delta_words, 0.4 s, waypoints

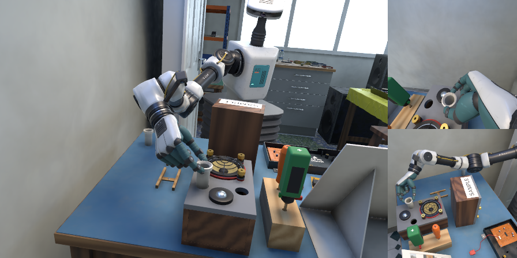R 37 289 528, 75 64 -14, -18 0 -98, 20, tips 14 23 124, 14 70 125, 7 45 63, -10 43 56, -22 42 51. Base. Camera 456, 2 36 93, 100 -7 0

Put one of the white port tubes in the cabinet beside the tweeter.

R down 32 close 15t502518496i503483495m500500500r501499500l501499501 B500500500
